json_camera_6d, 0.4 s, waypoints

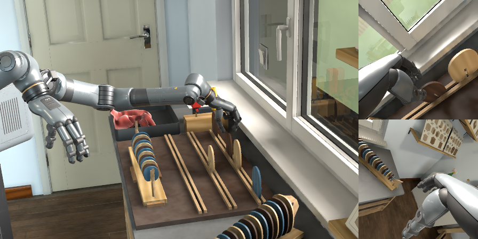R -275 71 1360, 5 94 34, 79 17 -58, 96, tips 17 -13 122, 29 106 123, 6 107 125, -18 107 121. L 191 34 2171, 15 92 36, -98 18 -6, 26, tips 17 -26 124, 25 -68 124, 6 -68 124, -13 -40 66. Base. Camera 1727, -5 -94 -34
{"right": {"position": [-0.275, 0.071, 1.360], "rotation": [0.607, -0.303, 0.735, 0.793, 0.171, -0.584], "gripper": 0.096, "thumb": [0.017, -0.013, 0.122], "index": [0.029, 0.106, 0.123], "middle": [0.006, 0.107, 0.125], "ring": [-0.018, 0.107, 0.121]}, "left": {"position": [0.191, 0.034, 2.171], "rotation": [0.125, 0.348, -0.929, -0.981, 0.183, -0.064], "gripper": 0.026, "thumb": [0.017, -0.026, 0.124], "index": [0.025, -0.068, 0.124], "middle": [0.006, -0.068, 0.124], "ring": [-0.013, -0.040, 0.066]}, "base": [0.000, 0.000, 0.000]}

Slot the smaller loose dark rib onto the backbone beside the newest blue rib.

{"right": {"position": [-0.276, 0.070, 1.361], "rotation": [0.606, -0.303, 0.735, 0.793, 0.171, -0.584], "gripper": 0.096, "thumb": [0.017, -0.013, 0.122], "index": [0.029, 0.106, 0.124], "middle": [0.006, 0.107, 0.125], "ring": [-0.018, 0.107, 0.121]}, "left": {"position": [0.192, 0.036, 2.172], "rotation": [0.136, 0.350, -0.927, -0.978, 0.196, -0.069], "gripper": 0.026, "thumb": [0.017, -0.026, 0.124], "index": [0.026, -0.068, 0.125], "middle": [0.006, -0.068, 0.125], "ring": [-0.013, -0.040, 0.066]}, "base": [0.000, 0.000, 0.000]}
